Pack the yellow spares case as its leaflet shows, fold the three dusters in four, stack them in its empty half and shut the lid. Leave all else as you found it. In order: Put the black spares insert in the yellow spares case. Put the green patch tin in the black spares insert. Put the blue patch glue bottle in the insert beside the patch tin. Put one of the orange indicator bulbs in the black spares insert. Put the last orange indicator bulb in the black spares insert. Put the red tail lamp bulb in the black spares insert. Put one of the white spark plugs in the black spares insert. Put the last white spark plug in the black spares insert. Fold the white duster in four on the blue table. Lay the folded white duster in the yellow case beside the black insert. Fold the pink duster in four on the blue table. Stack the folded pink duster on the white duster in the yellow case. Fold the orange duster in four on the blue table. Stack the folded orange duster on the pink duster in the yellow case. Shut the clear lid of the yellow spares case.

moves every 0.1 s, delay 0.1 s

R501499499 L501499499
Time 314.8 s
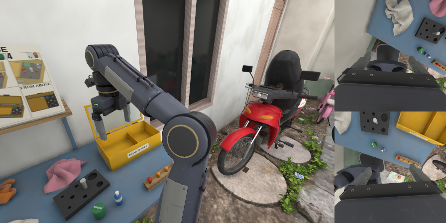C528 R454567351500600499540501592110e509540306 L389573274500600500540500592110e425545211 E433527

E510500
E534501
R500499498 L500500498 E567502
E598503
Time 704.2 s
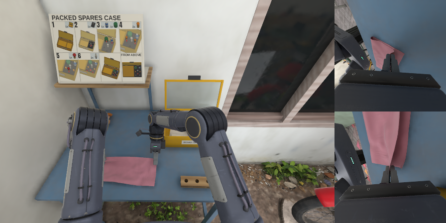C542 R483665339495584446500554584002e524571318 L418664344547574452501554584002e438578326 E500541

L501503500
hold
hold
hold
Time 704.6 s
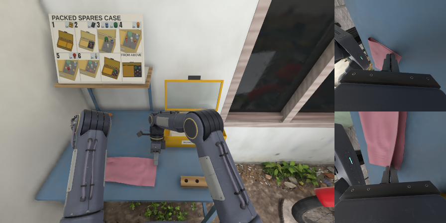C542 R483666339495583445500555584002e524572319 L418666344547574452501554584002e438580326 E500541

hold
hold
R500499500 L500499500
hold
R501499499
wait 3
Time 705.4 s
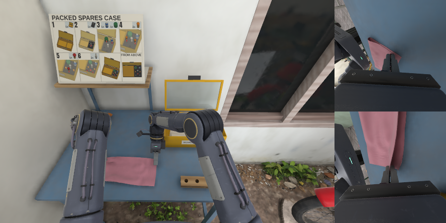C542 R483666339495583445500555584002e524572319 L418666344547574452501554584002e438580327 E500541

R501498499500500500517 L501498499499500500517
R501497499 L501497499
hold
hold
hold
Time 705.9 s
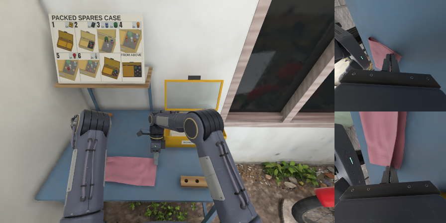C542 R483666339495584445500555584008e524572319 L418665344547573451501555584016e438580327 E500541

R501499500
R501496502 L499496501
R501492503 L497493503
R501491504 L496491504
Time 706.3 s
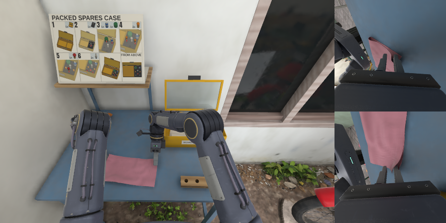C542 R483665340495583445500555584019e524572319 L418664345547573451501555583019e437580326 E500541

R501491505 L496491504
R502491505 L496492504
R502490505 L496491504
R501488503 L498488503
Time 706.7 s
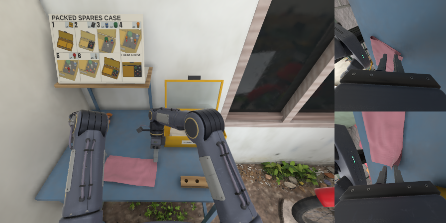C542 R483661343495583445500555584019e524572319 L416661347547573451501555584019e436580326 E500541

R501486502 L500485502
R501485502 L501485501
R501486502 L501486502
R501492500 L501491501
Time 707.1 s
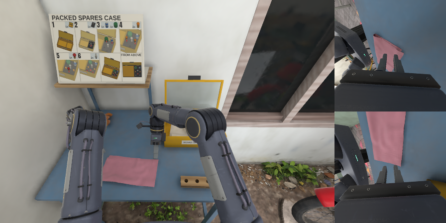C542 R483655344495584445500555584019e525570318 L415655348547573451501555583019e435577325 E500541

R501496499
hold
hold
hold
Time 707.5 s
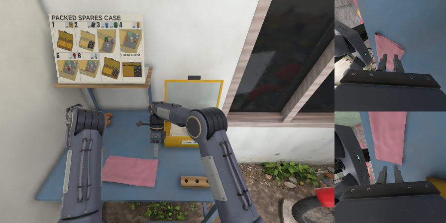C542 R483653344495583445500555584019e525569317 L415654349547573451501555583019e435577325 E500541

hold
hold
L501499498
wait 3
R501500499501498501500 L503499497502503500500
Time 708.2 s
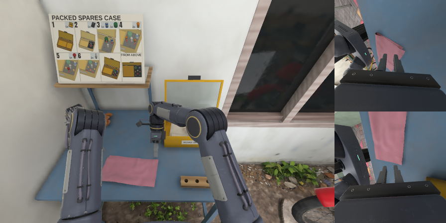C542 R483654344495583445500555584019e525569317 L415654349547573451501555583019e435577325 E500541

R501500499502494503500 L506499493504507500500
R501499499504490504500 L509499490506511500500
R502499499505488504503 L510499488507514501503
R502499499505487504500 L510498487508515501500e520483492
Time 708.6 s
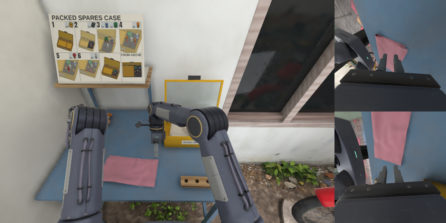C542 R483654344498586449487550585019e526568316 L418654345540577450514548587019e441571322 E500541

R501499499504487505500 L511498487508516500500
R501499499504487505500 L511498488508516500500
R502499500505487505504 L511499488507516500504
R501499499505487505500 L510499488507515500500
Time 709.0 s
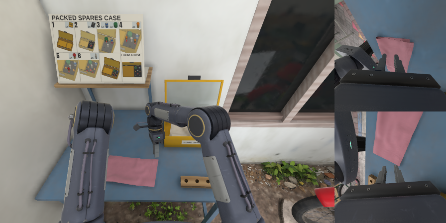C542 R484654345501589455466543584023e526566315 L423653340528583452535538586023e448562317 E500541

R501499499505486505500 L511498488508516500500
R501499499505487504500 L511498488508515501500
R501499500505487504500e499494495 L511499488507515501500
R501499500505487505500 L511499488507516500503
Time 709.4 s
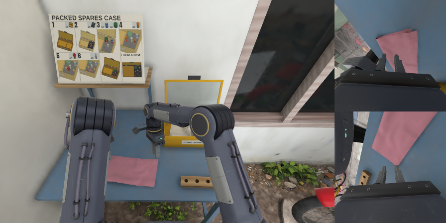C542 R484653345503592462447534577023e527563313 L427653335517588457555528579023e454554309 E500541

R501499500505487505503 L511498489508516500500
R501499499505487505500 L511498489508515500500
R501499499505486504500 L511498489508515500500e509486480
R500499499505487504500 L511498489507515500500
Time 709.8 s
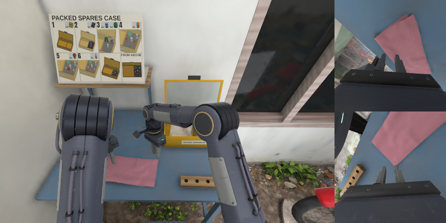C542 R484653345504595470429524567023e529560312 L432653330508593465573519566026e457546300 E500541

R500499500505487505504 L511498489507515500500
R501499499504487505500 L511499489508516500500
R500499499505487505505 L512499488508516500503
R500499500505487505500 L512498489508515501500
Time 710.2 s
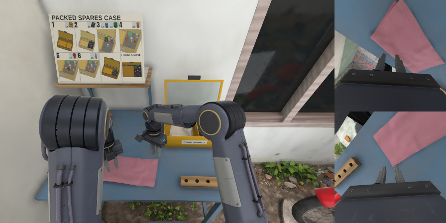C542 R484653345502597477416514552028e531557310 L436653326501597475587512549026e458540290 E500541

R500499499505487504500 L511498489508515501500
R500499499505487504500 L512498489507515500500
R500499499504487505500 L512498489507515500500
R501499500504487505500 L512498490508515500500
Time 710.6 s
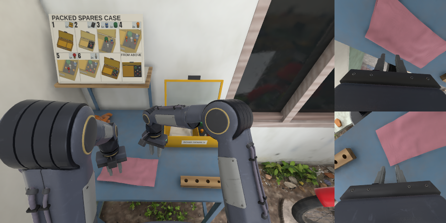C542 R484653345499599484407505535028e535555309 L441652321496599487595508529029e457535279 E500541

R500499500505487505503 L513499490508515500500
R499501498504491503500 L519501493505512500500
R499503498502495502500 L526503496504508500503
R499504499501496501500 L530505497503506500500
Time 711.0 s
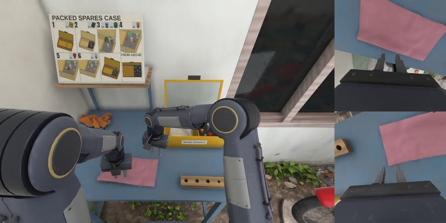C542 R483654345496599489402498522031e537554309 L450653319494600497599506511029e457532272 E500541

R500504498501497501500 L530505497503506500500
R499504497501497502500 L529505498503506500500e518502497
R499504498501497502500 L530505497503506500500e518502497
R499504498502497501500 L530505497503507500500e516502497
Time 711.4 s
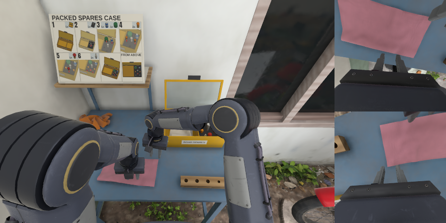C542 R483656344494599490401496517031e537555309 L463655318493600502600507502032e464533271 E500541

R498504498502496501503 L530505497503507499500e516502497
R499504497501496501500 L529505497503506499500
R499504498501497501500 L527505497503506500503
R499503498501498501500 L522503498503505500500
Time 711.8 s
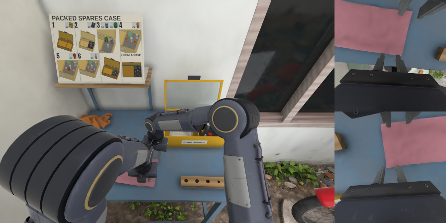C542 R482658344493599492401494511031e537555309 L475658317494600507600506492032e472535269 E500541

R500501498501499501500 L514502498502503499500
R500500499 L507501498
L502500499
hold
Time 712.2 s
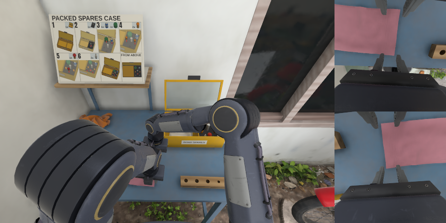C542 R482659344493599493401493510034e538555309 L479659316495599509599506490035e474535268 E500541

R500500499
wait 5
R499499499 L499499500
hold
hold
